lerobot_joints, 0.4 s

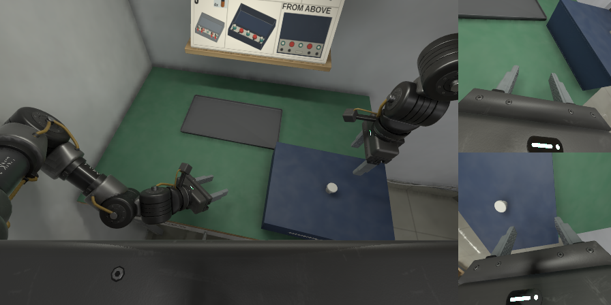R joints 102 55 -116 127 -73 -4 83, 400 -352 173, -1 0 -100, 97 -22 -1, 78. L joints 63 26 -144 122 48 -43 61, 367 40 50, 47 -67 -58, -73 -66 18, 62. Torso joints 810. Base. Head 0 60. Camera 117 0 689, 50 0 -87, 0 -100 0
{"right_j1.pos": 101.5, "right_j2.pos": 55.0, "right_j3.pos": -115.9, "right_j4.pos": 127.2, "right_j5.pos": -72.8, "right_j6.pos": -4.1, "right_j7.pos": 82.9, "right_grip.pos": 71, "left_j1.pos": 62.9, "left_j2.pos": 26.3, "left_j3.pos": -143.7, "left_j4.pos": 121.9, "left_j5.pos": 48.0, "left_j6.pos": -42.6, "left_j7.pos": 61.2, "left_grip.pos": 56, "t1.pos": 809.6, "forward.pos": 0.0, "left.pos": 0.0, "turn_left.pos": 0.0, "pan.pos": 0.0, "tilt.pos": 59.9}

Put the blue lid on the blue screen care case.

{"right_j1.pos": 101.8, "right_j2.pos": 55.4, "right_j3.pos": -115.8, "right_j4.pos": 126.2, "right_j5.pos": -73.0, "right_j6.pos": -3.5, "right_j7.pos": 81.6, "right_grip.pos": 74, "left_j1.pos": 62.9, "left_j2.pos": 26.3, "left_j3.pos": -143.7, "left_j4.pos": 121.9, "left_j5.pos": 48.1, "left_j6.pos": -42.6, "left_j7.pos": 61.1, "left_grip.pos": 56, "t1.pos": 809.6, "forward.pos": 0.0, "left.pos": 0.0, "turn_left.pos": 0.0, "pan.pos": 0.2, "tilt.pos": 59.9}
